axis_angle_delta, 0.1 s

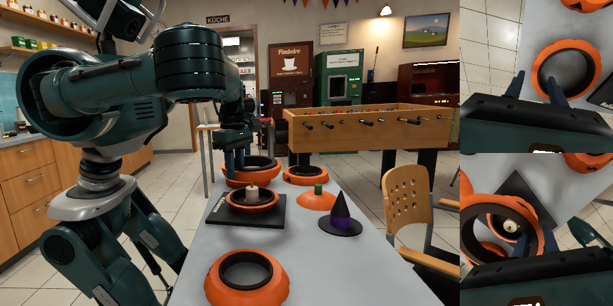R 354 -61 137, 0 0 -100, -57 -82 0, 26. L 377 312 77, 0 0 -100, 0 -100 0, 46. Base. Camera 409 -699 350, -10 97 -24, 99 9 -6

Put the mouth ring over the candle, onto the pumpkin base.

right position: -0.2 0.2 -1.2; rotation: 0.82 0.35 -0.45 0.5; gripper: 1.5
left position: 0.0 0.0 0.0
base: 0.0 0.0 0.0
